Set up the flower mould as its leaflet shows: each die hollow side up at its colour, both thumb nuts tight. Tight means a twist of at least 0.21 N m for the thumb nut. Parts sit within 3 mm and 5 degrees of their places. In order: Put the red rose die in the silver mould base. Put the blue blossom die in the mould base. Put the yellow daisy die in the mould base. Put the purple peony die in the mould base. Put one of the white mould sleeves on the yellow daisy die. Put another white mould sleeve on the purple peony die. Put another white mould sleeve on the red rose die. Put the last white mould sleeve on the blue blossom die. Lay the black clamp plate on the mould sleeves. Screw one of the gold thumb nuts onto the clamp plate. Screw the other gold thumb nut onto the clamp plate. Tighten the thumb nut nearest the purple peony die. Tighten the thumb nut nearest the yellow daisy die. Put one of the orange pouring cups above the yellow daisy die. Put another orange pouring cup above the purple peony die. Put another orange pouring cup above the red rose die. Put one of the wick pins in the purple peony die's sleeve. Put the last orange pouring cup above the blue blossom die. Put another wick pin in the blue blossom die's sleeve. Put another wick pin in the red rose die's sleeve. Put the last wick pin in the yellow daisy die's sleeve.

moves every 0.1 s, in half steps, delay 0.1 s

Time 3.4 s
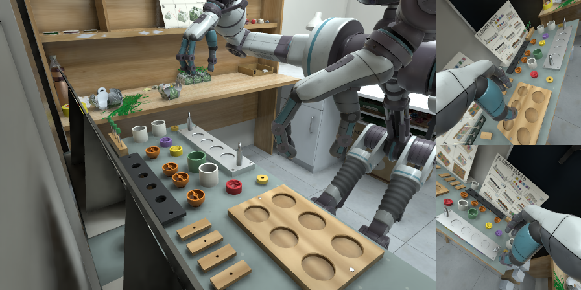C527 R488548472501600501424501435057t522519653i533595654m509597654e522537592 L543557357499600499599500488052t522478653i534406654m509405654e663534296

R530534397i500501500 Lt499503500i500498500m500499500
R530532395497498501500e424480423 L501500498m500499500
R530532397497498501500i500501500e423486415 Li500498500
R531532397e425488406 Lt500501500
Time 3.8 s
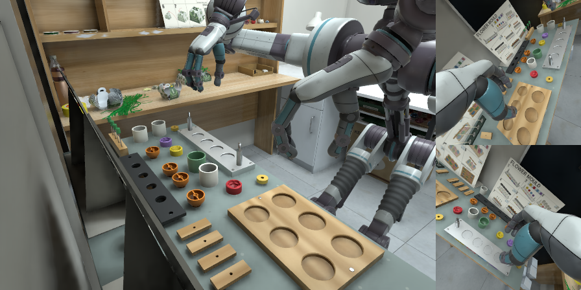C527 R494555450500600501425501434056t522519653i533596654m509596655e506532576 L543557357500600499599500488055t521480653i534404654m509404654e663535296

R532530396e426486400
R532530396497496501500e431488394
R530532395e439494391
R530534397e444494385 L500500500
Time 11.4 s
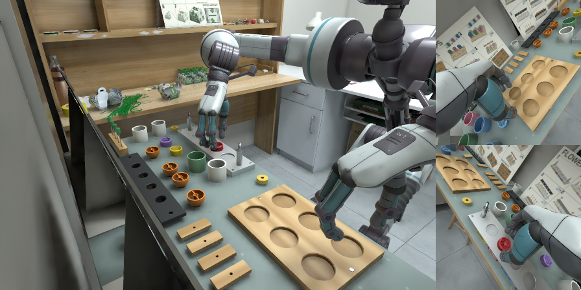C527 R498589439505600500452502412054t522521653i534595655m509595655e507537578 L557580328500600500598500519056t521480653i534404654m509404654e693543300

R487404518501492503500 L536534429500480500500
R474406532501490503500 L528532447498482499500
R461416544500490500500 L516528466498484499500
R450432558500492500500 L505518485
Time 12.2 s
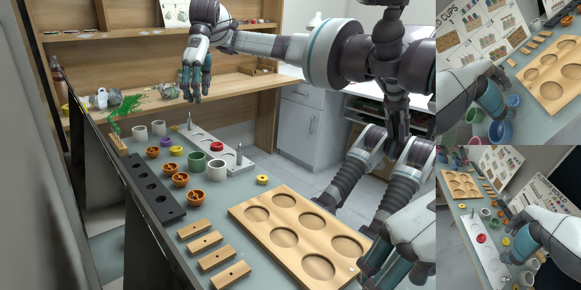C527 R483560458503600500463501407056t522520653i534596655m509596655e518537589 L564589313500600500593500536056t521480653i534404654m509404654e702544302

R431488580502492501500
R431494580502492501500
R432496578501492503500e524508520
R432500578501492503500e523502518 Le498496499
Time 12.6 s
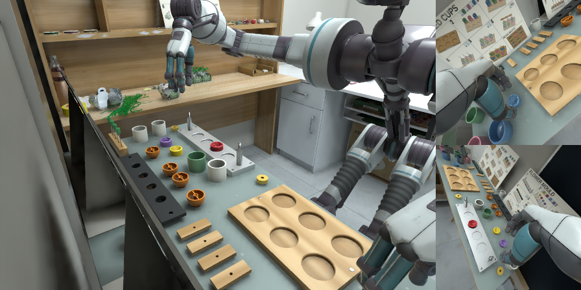C527 R468557474503600499469500405056t522520653i534596655m509596655e524540594 L564589313500600500593500535056t521480653i534404654m509404654e702544302

R433504579502492501500
R438510574502492501500 L502502501
R442508565501492503500
R457518548501492503500
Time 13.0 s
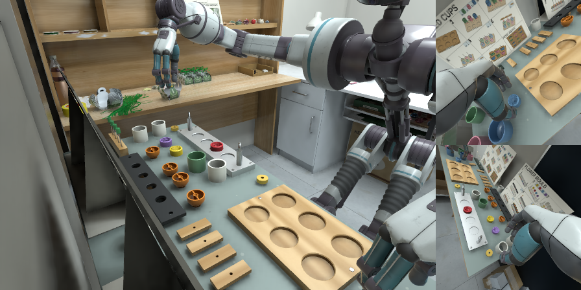C527 R455558490501600499475500403056t522520653i534596655m509596655e527541596 L564589313500600500593500535056t521480653i534404654m509404654e702543303

R472520531501494503500
R487514514502496501500
hold
hold
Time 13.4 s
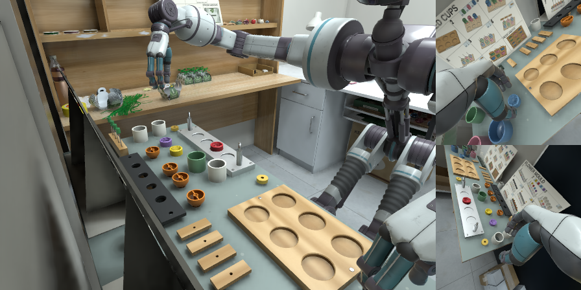C527 R450562496501600500479500402056t522520653i534596655m509596655e527541597 L564589313500600500593500535056t521480653i534404654m509404654e702543303

R502500501
hold
hold
L496514498t500497500i500503500m500503500
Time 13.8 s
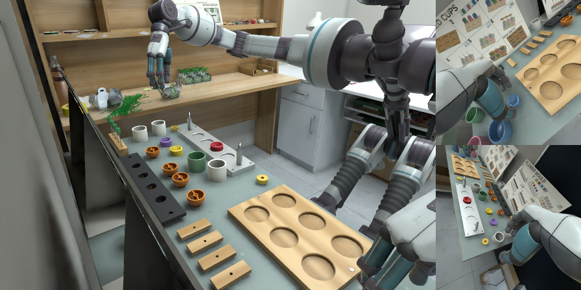C527 R450562496501600500479500402056t522520653i534596655m509596655e527541597 L564589313500600500593500535056t521480653i534404654m509404654e702543303

L493526497t500495500i500505500m500505500
L495534497
L498532499t500496500i500504500m500504500
L500526500t500497500i500504500m500504500
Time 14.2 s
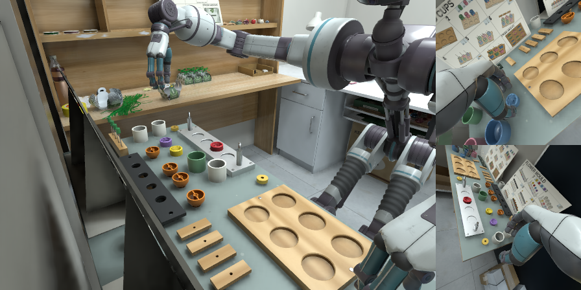C527 R450562496501600500479500402056t522520653i534596655m509596655e527541597 L563594313500600500593499536047t521476653i534409654m509409654e701545302

L500518500t500497500i500504500m500504500
Lt500497500i500504500m500504500
Lt500496500i500504500m500504500
Li500504500m500504500
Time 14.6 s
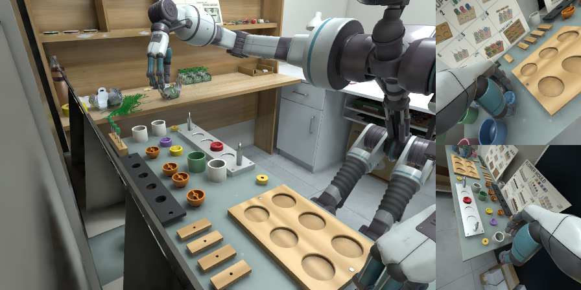C527 R450562496501600500479500402056t522520653i534596655m509596655e527541597 L563598313500600500593500536038t521473653i534414654m509414654e701546302

Lt500496500i500504500m500504500
Lt500501500i500504500m500499500
Li500504500
Lt500498500i500499500m500501500
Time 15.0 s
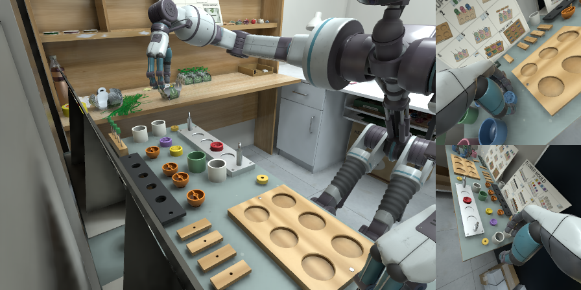C527 R450562496501600500479500402056t522520653i534596655m509596655e527541597 L563597313500600500593500536035t521472653i534418655m509415654e701546302

Lt501493499i500500499m500504499
L500498500
L500484500t500495499
L499466502t500495499i499502500
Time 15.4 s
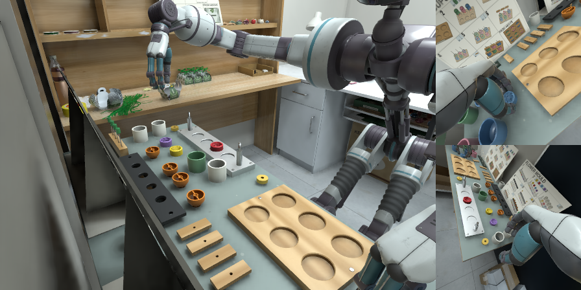C527 R450562496501600500479500402056t522520653i534596655m509596655e527541597 L563597313500600500593500536033t522470653i534417654m509416654e701546302

L494442513t500494499i499503500
L487428527m500504499
L474426550t500493499
L462436570e436484481
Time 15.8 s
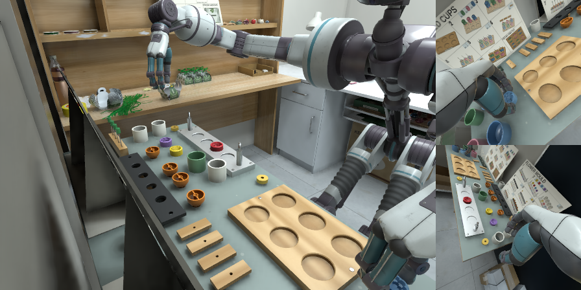C527 R450562496501600500479500402056t522520653i534596655m509596655e527541597 L561585316500600500593500536033t522470653i533418654m509416654e696543301

L453450584t500492499m500504499e419482479
L450462591t500491498i500504499m500505498e415486479
L448472595502500501500e406488484
L450478596
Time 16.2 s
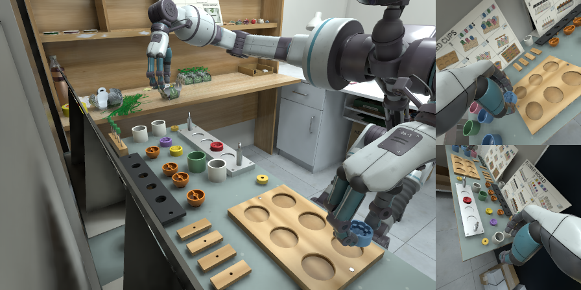C527 R450562496501600500479500402056t522520653i534596655m509596655e528541597 L552575334500600500593500536032t522469653i534418654m509416654e679540297

L449482597
L449486597
L447488597e387488499
L449492597502502501500e385482509
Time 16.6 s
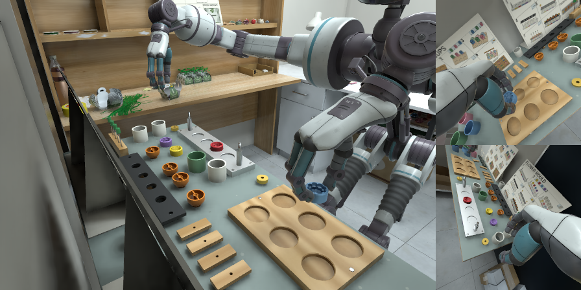C527 R450562496501600500479500402056t522520653i534596655m509596655e527541597 L541572354500600501593500536032t521469653i534418654m509416654e656539296

L448492599e382484515
L448494599e379488522
L449496597e381488527
L449498597502500501500e384486533
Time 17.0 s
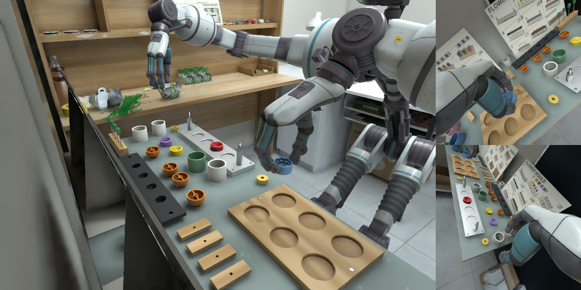C527 R450562496501600500479500402056t522520653i534596655m509596655e527541597 L531570374500600501594500535032t521469653i534418654m509416654e631536300

L449500597
L449502597
L449504597
L448504599e394488555
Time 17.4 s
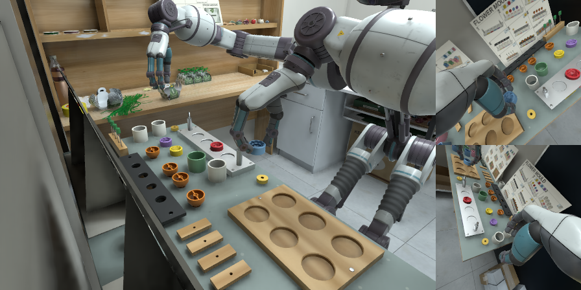C527 R450562496501600500479500402056t522520653i534596655m509596655e527541597 L520570394499600502594500535032t521469653i534418654m509416654e607534310

L449506597502500501500e400488561
L449506597e401494568
R500500500 L452510597e406498570
L450512596e411500575
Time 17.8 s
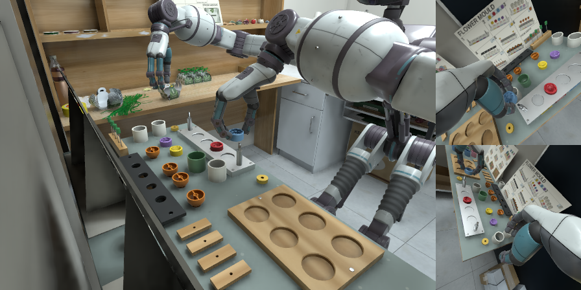C527 R450562496501600500479500402056t522520653i534596655m509596655e527542597 L510572415500600502594500535032t521469653i534418654m509416654e587533323

L450514596e416502577
L452522597e423504578
L452530595e430506577
L452536590
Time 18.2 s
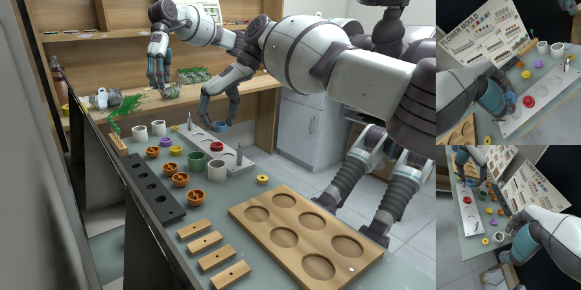C527 R450562496501600500479500402056t522520653i534596655m509596655e527541597 L499576434500600502594499535032t521469653i534418654m509416654e570533340

L459548576501500503500
L469556560
L481554535e479530530
L491546518502500501500e492522512
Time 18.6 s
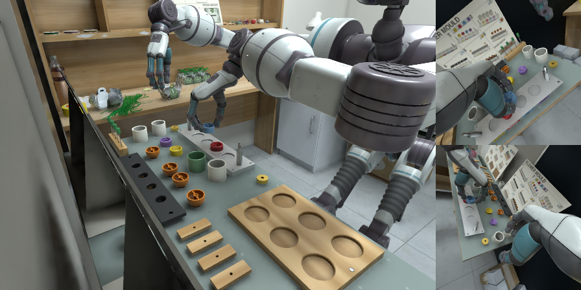C527 R450562496501600500479500402056t522520653i534596655m509596655e527541597 L492586449500600502594500535032t521469653i534418654m509416654e561539351

L498526504
hold
hold
hold
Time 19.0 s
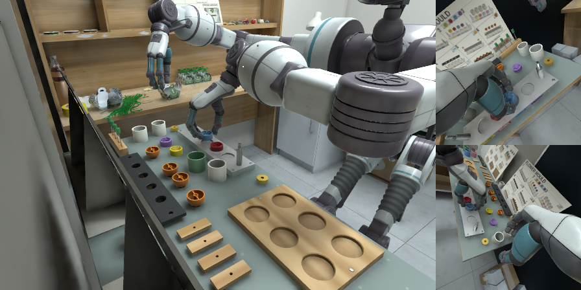C527 R450562496501600500479500402056t522520653i534596655m509596655e528541597 L491590451499600503593500536032t521469653i534418654m509416654e561540352

L496506498502500501500
L497512496
L497516496502500501500
L499516497
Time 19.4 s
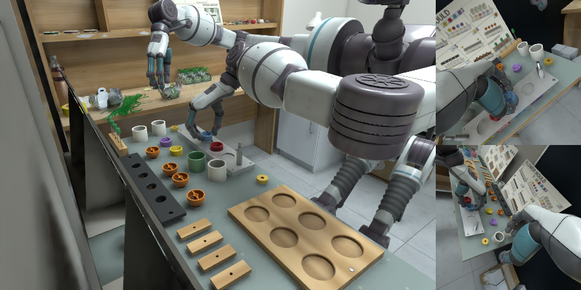C527 R450562496501600500479500402056t522520653i534596655m509596655e528541597 L491592450499600504593500536032t521469653i534418654m509416654e562542351

L500516500
L502514501
hold
hold
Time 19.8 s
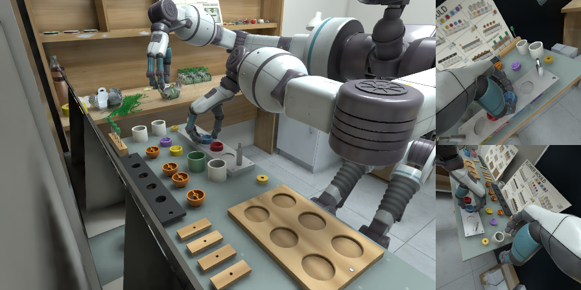C527 R450562496501600500479500402056t522520653i534596655m509596655e528541597 L491595450499600504593500535032t521470653i534418654m509417654e562544351

hold
L498500499t501496500i500502500m500502500
L498498499t500501500i500501500m500501500
Li500499500m500499500
hold
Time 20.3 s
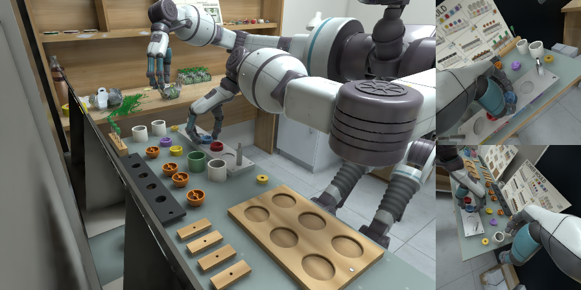C527 R450562496501600500479500402056t522520653i534596655m509596655e528541597 L490594450499600504593500536034t521472653i534418654m509416654e562544351

Lt500500499i500498500m500498500
Lt500501500i500498500
L500496500t500505500i500495500m500495500
L500492500t500508500i500490500m500492500
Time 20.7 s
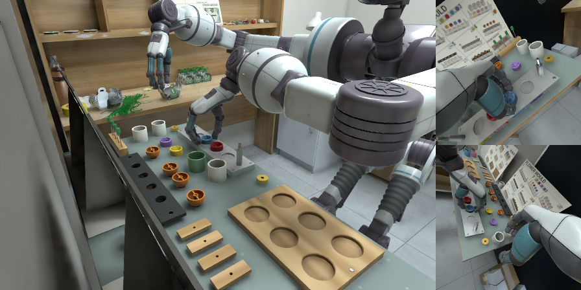C527 R450562496501600500479500402056t522520653i534596655m509596655e528541597 L490594450499600504593500536039t521473653i534415654m509413654e562544351

L500482500t500508500i500489500m500491500
L500474500500502500500t500504500
L491468496500514500500m500497500e506476487
L481470489497528501500
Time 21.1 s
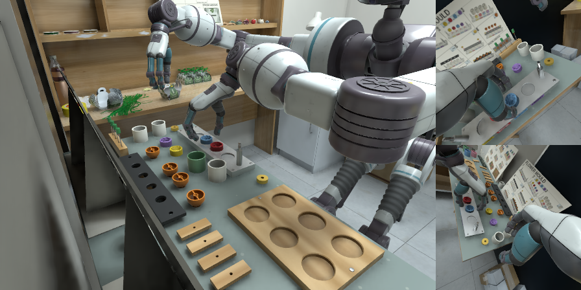C527 R450562496501600500479500402056t522520653i534596655m509596655e527541597 L490590450499600504595500532055t521480653i534404654m509405654e562541350

L469478481497536501500
L464488478500538500500
L462496477500538500500
L460498477499540502500
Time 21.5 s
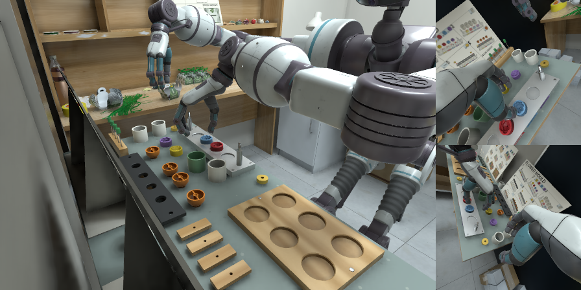C527 R450562496501600500479500402056t522520653i534596655m509596655e527542597 L483586446500600502600500506056t521480653i534404654m509404654e566540345

L462498477499540502500e516504481
L461500475500538500500e515502483
L460500477500538500500
L462504477499540502500
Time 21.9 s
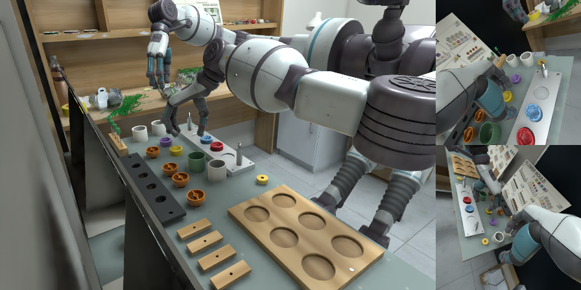C527 R450562496501600500479500402056t522520653i534596655m509596655e527541597 L475586441501600501598500478056t521480653i534404654m509404654e568540342

L464508478499540502500
L467510480499538502500
L477512487500534500500
L487512494500530500500
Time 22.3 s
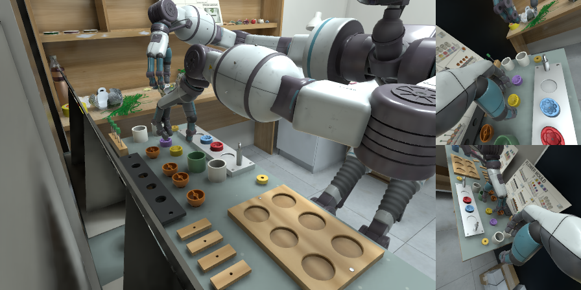C527 R450562496501600500479500402056t522520653i534596655m509596655e527541597 L469588438500600500588500452056t521480653i534404654m509404654e569544341

L495508497500518500500
hold
hold
L497514501t500498500i500502500m500501500
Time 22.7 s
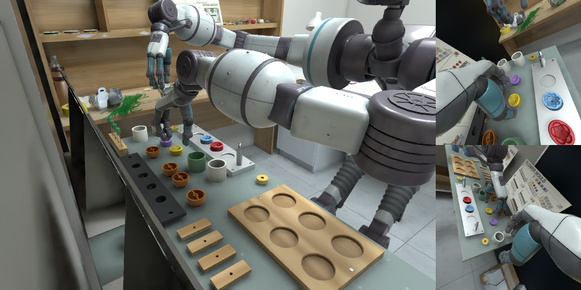C527 R450562496501600500479500402056t522520653i534596655m509596655e527541597 L468589437500600500584500445056t521480653i534404654m509404654e569546341

L494526504t500494500i500505500m500505500e495506506
L496534505
L499530502i500505500m500505500
L502526501t500497500i500505500m500505500
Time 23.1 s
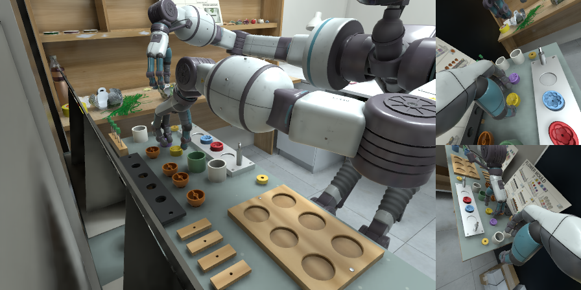C527 R450562496501600500479500402056t522520653i534596655m509596655e527541597 L467595438501600500584499445045t521475653i534409654m509409654e568548342

L500518500t500497500i500505500m500505500
Lt500497500i500505500m500505500
L500504500t500497500i500505500m500505500
Lt500497500i500505500m500505500
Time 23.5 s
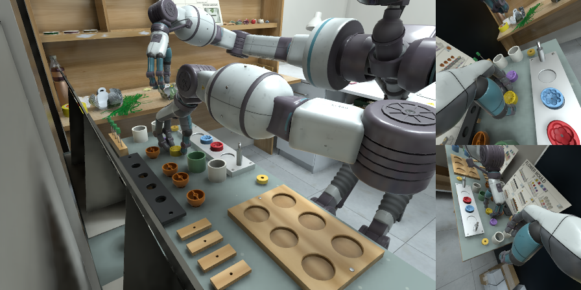C527 R450562496501600500479500402056t522520653i534596655m509596655e527541597 L467597438500600500584500445036t522472653i534416654m509415654e569550342

Lt500501500i500505500m500505500
Lt500498500i499500500m500500499
Lt500494499i499501499m500500499
Lt501489498i499502499m500501499
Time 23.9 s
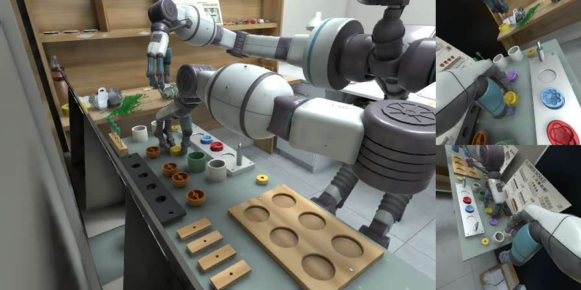C527 R450562496501600500479500402056t522520653i534596655m509596655e527541597 L467597438500600500584500445035t521472653i534417655m509417654e569550342

Lm500503499
R501502498500502500500 L500498500i500505499m500505499
R502510487500512500500 L500484500500498500500
R504524473500520500500 L503468499500494500500
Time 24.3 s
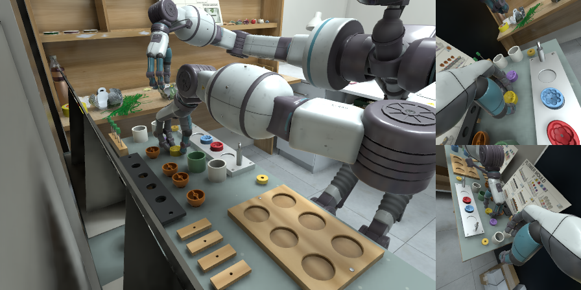C527 R450562495501600500475500403056t522520653i534596655m509596655e528541597 L467596438500600500584500446033t522470653i534417654m509417654e569550342

R507540457500526500500 L511446496500484500500
R511552441499528502500 L525436490500474500500e510450483
R513562426499528502500 L551438482501468498500e524448469
R516566417499528502500 L574452475501468498500e539460455
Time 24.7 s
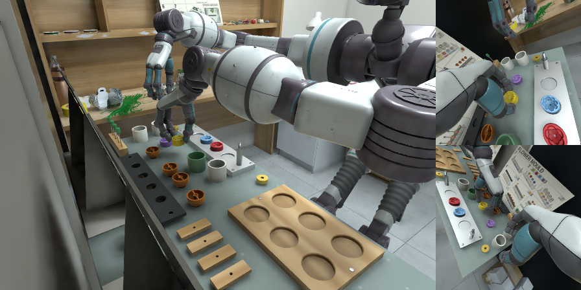C527 R452573484501600500457501410056t522520653i534596655m509596655e526541596 L473585436501600500592499460033t522470653i534417654m509417654e571541338

R517564408499528502500 L587470471503468499500e547474449
R519558405499526502500 L593486469503468499500e547482452
R517552408499526502500 L595502468502468496500e549490453
R514542416499528502500 L594508470502468496500e547494458
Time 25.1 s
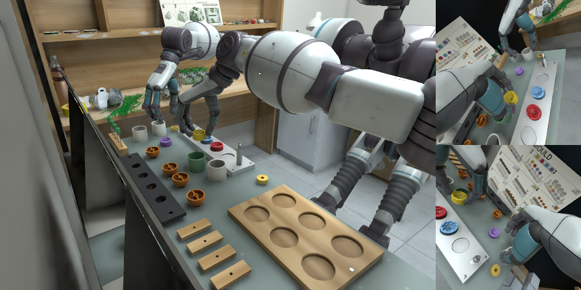C527 R455585465501600501441501419056t522520653i534596655m509596655e518539589 L491581430500600502599500483033t522470653i534417654m509417654e581537328

R512536437499526502500 L586524473502468496500e538504467
R508530460497522501500 L570536478502468496500
R502518481 L544542486500472496500
R501508494499504502500 L522538495499476497500
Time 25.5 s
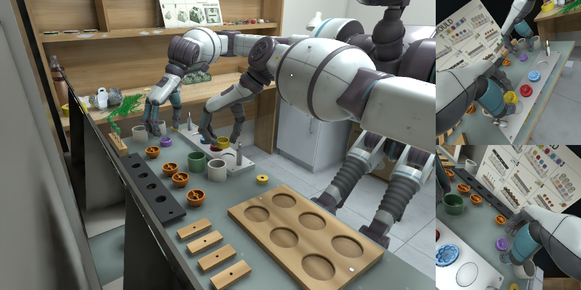C527 R457591456501600500429501429056t522520653i534596655m509596655e512539584 L506587425500600504600499505033t522470653i534417654m509417654e588540322

L509526500499484497500
R500500500500500500500
hold
hold
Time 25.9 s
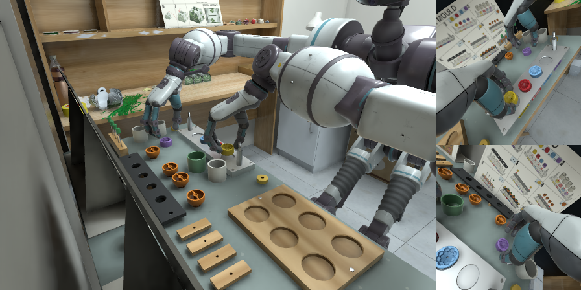C527 R457591456500600500429500430056t522520653i534596655m509596655e512538584 L507590425501600504599498512033t522470653i534417654m509417654e587541323

R496514498t500503500i500498500m500498500 L500506500
R494526495t500507500i500495500m500495500 L500512500497500501500
R494534495i500495500m500495500 L500518500
R496532498t500505500i500495500m500495500 L500518500
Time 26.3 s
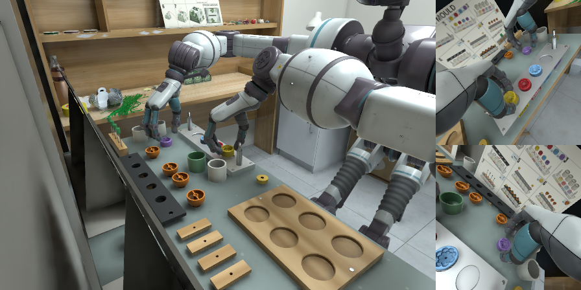C527 R456595455501600500429501429046t522525653i534592655m509592655e511539583 L507592425501600503599499512033t522470653i534417654m509417654e586542323

R500526500t500504500i500495500m500495500 L500516500
R500516500t500504500i500495500m500495500 L500510500
R500508500t500504500i500495500m500495500 L502506501
Rt499504500i500495500m500495500 Le504496497
